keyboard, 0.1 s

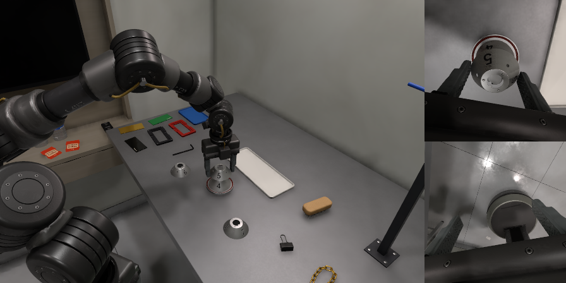R -157 490 196, 0 100 0, -40 0 -92, 110. L 24 600 711, 0 100 0, 95 0 30, 74. Camera 674, 0 56 83, 100 0 0

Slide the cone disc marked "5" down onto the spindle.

L> a1 f1 w1 x3
